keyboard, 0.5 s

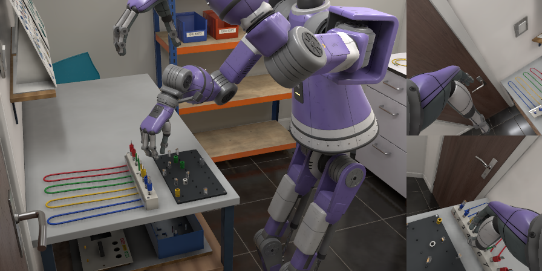R -135 674 1235, 0 100 -1, -65 -1 -76, 16, tips 15 31 124, 24 62 125, 7 62 125, -10 40 66. L -113 277 968, 0 100 0, 94 0 35, 96, tips 15 12 123, 21 -106 124, 4 -106 125, -13 -107 122. Base. Camera 773, 0 45 89, 100 1 0

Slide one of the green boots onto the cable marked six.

R> d50 f26 w66 x1
